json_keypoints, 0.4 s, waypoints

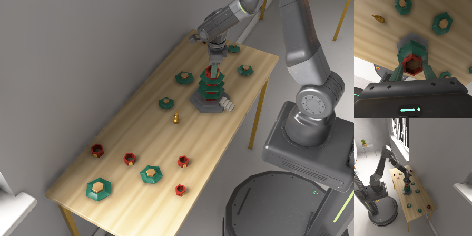R 468 -117 866, 1 1 -100, 48 -88 0, 49. Base. Camera 59 966 1852, 31 -60 -74, -89 -47 0
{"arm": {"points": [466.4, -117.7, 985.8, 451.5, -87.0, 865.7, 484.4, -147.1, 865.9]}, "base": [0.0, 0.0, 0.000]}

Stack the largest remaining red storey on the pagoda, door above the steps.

{"arm": {"points": [467.2, -117.8, 985.2, 449.6, -82.3, 865.2, 487.9, -152.1, 865.4]}}
